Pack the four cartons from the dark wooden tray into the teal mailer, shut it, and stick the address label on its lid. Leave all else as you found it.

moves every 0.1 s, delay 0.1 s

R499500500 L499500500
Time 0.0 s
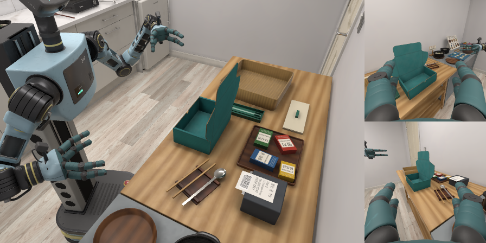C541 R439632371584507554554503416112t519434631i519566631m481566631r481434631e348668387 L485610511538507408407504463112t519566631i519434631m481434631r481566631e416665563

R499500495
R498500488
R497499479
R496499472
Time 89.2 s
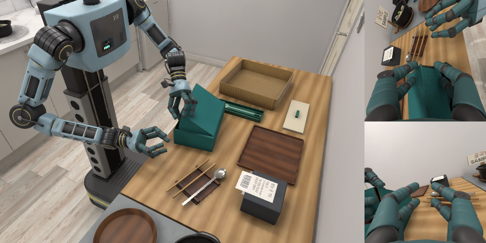C541 R485657405594481471479533408022t518481631i519519631m481520631r481481631e361643429 L502650436514565426430560539029t519524630i519479630m481473630r481537631e486640549

R496502487511507494500 L498508502
hold
L500502501
hold
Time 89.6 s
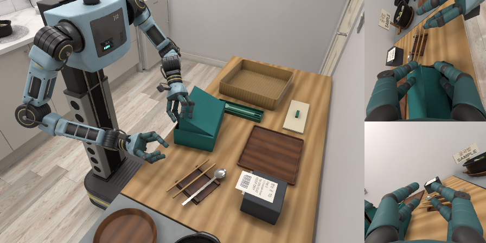C541 R484658399589479460474548417022t518481631i519519631m481520631r481481631e363645433 L501653437519562424435566537029t519524630i519479630m481473631r481537631e485641552

hold
hold
hold
R501499501
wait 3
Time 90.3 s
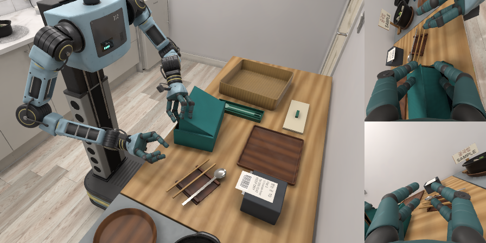C541 R484658399589479460474548417022t518481631i519519631m481520631r481481631e363646433 L501653437519562424435566537029t519524630i519479630m481473631r481536631e485642552

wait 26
R498500495506504496500 L500501501500499501500
R496502489512507492500 L499501501500498502500t500502500i500498500m500504499r500494499
R494503484517509490500 L499501502500497502500t500507501i500492501m500498500r500496500
R494503482518510489500 L499501502499497502500t500510501i500487501m500494500r500498500
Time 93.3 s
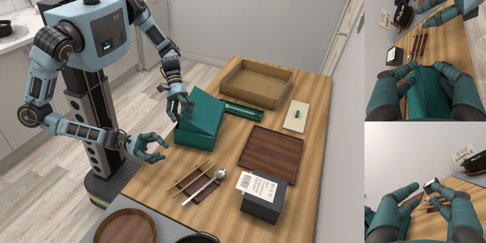C541 R484658398587478456473554420022t518481631i519519631m481520631r481481631e364646435 L501653437520562424434566536030t519524630i519478630m481472631r481536631e484642552

R494502482519511489500 L499501502499497502500t500509501i500488501m500494500r500499500e493504499
R494502482519511489500 L498501502499497502500m500495500
R493501484519511490500 Lm500496500
R493499485519511491500 L498500502499498502500m500498500r500499500
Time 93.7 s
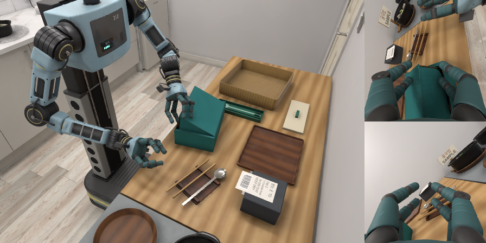C541 R481659391578479441473573437022t518481631i519519631m481520631r481481631e367649440 L501654437521562424431564534052t519534631i519466631m481466631r481536631e483643552

R493496486520511492500 L498500502499497502500m500500501
R492493487520511492500 L498500502499497502500m500501500
R492490489520511493500 L498500502499497501500r500499501
R491488490521510494500 L498500502499497501500
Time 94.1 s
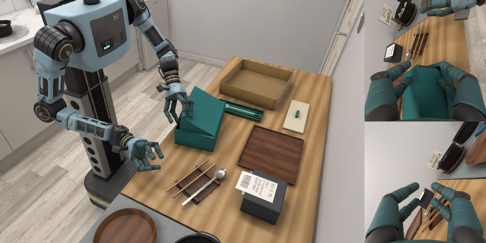C541 R479658385568487428474588459022t518481631i519519631m481520631r481481631e371652450 L500654438522562424429563531053t519535631i519465631m481463631r481536631e481644552

R491485492521510495500e529502554 L498500502499497502500m500502500r500499501
R490482493521510495500e525500542 L498500502
R489479495521510496500e516501520 L497500502500498502500m500503500r500499500
R489477496521509497500e508502499 L497500502500497502500m500504500
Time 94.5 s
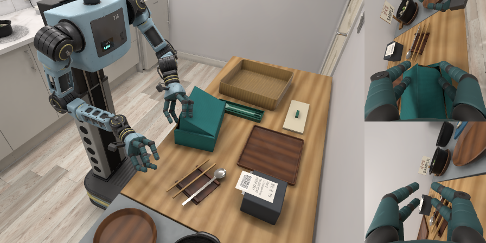C541 R476655382559502419477596485022t518481631i519519631m481520631r481481631e378653466 L500654438523562425427562528053t519535631i519465631m481463631r481535632e480644552

R489476498522508499500e506504489 L497500502499497502500r500500499
R490475500523507499500 L497501502499497502500m500506500
R490474501522507500500 L496503502499497502500r500501500
R491475502521506500500e521506483 L494506503m500508499r500501500
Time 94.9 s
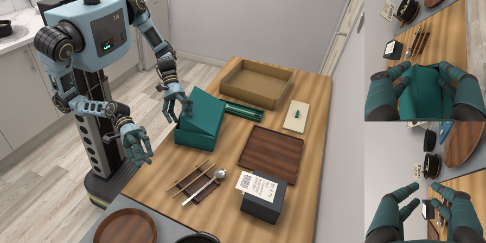C541 R472647380550521416479597512022t518481631i519519631m481520631r481481631e381654465 L499654438524562425425560526053t519535631i519465631m481461631r481534631e479645552

R492479501517505501500e519505481 L491515504500498502500m500509499e497502506
R494484501513504500500e515504481 L489522504500499502500m500509499e506497511
Re510502487 L490526504e511494512
R498495501 L494525503500500502500m500507500e512493510
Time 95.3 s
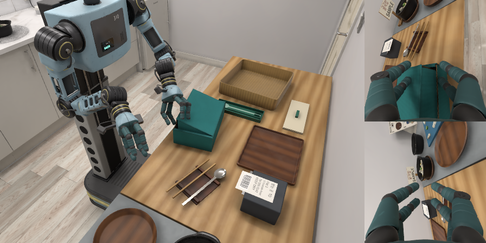C541 R469640380545539420480592533022t518481631i519519631m481520631r481481631e387655460 L497658439524562425423559524054t519535631i519465631m481464631r481535631e478646553

L496521502e512493507
L498517501e513491504
L498511502e511493503
L499505501
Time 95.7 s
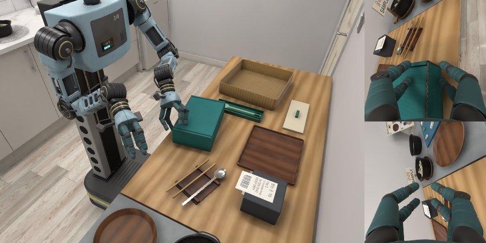C541 R469639380544541420480591536022t518481631i519519631m481520631r481481631e388655458 L495665439524562425422558524054t519535631i519465631m481465631r481535631e482643556

L500504501501500501500m500507499
L501501501
L501492501m500509499
L501480501m500510499
